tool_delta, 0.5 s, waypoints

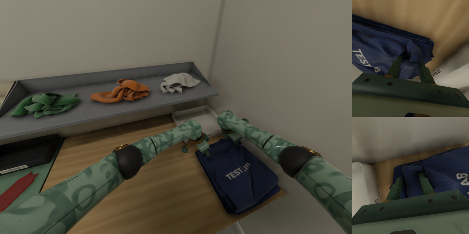R 341 561 443, 45 89 5, 33 -11 -94, 44. L 162 557 375, 45 89 5, -33 11 94, 44. Base. Head 0 40. Camera 640, 0 64 76, 100 0 0

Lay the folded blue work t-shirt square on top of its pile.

R502494495500500500500 L498506496 B500500500
